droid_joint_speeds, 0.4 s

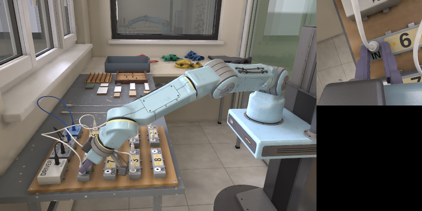R joints -40 75 -31 43 -6 41 33, 791 336 52, 62 -9 -78, -14 -99 0, 18. Torso joints 468. Camera 642 968 500, -10 -92 -37, -99 10 2

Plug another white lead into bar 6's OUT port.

[-0.02, -0.02, -0.01, 0.01, -0.01, 0.02, 0.00, 0.70, 0.000]
